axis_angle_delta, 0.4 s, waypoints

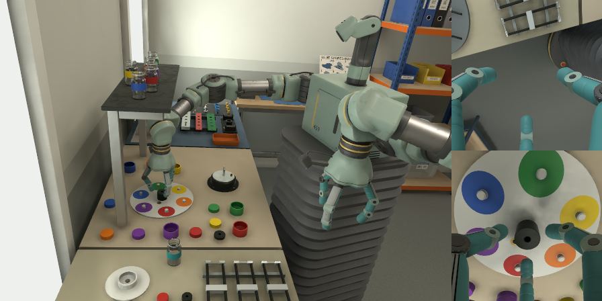R 619 -168 869, 0 0 -100, -95 31 0, 54, tips 0 -35 146, 30 17 147, -31 18 147. L 332 381 1110, -1 0 -100, 0 -100 0, 85, tips 0 50 147, 44 -25 147, -44 -25 147. Base. Camera 797 849 1539, -34 -83 -44, -94 34 7

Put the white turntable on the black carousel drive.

right position: 0.0 0.0 -2.0; rotation: -0.09 -0.99 0.09 0.1; gripper: 4.0; thumb: 0.0 0.8 0.0; index: -0.6 -0.3 0.0; middle: 0.6 -0.4 0.0
left position: 0.0 0.0 0.0; gripper: 8.5; thumb: 0.0 0.0 -0.1; index: 0.0 -0.1 0.0; middle: 0.0 0.0 0.0
base: 0.0 0.0 0.0
